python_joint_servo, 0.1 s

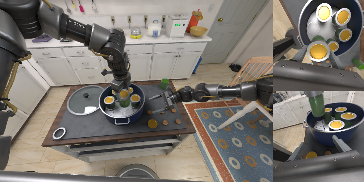R joints 87 38 -125 98 0 30 -117, 498 -86 155, -11 88 -46, 99 12 0, 91. L joints 120 9 -124 105 -55 22 -112, 500 94 258, 0 0 -100, 90 -43 0, 72. Torso joints 810. Camera 130 2 685, 68 3 -73, 4 -100 0
right.servo_j([1.514, 0.665, -2.190, 1.702, -0.003, 0.523, -2.044])
right.gripper.move(0.091)
left.servo_j([2.102, 0.150, -2.167, 1.832, -0.955, 0.382, -1.948])
left.gripper.move(0.072)
torso.move(0.810)

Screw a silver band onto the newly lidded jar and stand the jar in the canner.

right.servo_j([1.472, 0.738, -2.167, 1.870, -0.026, 0.239, -2.031])
left.servo_j([2.106, 0.221, -2.164, 1.900, -0.976, 0.352, -1.794])
left.gripper.move(0.062)
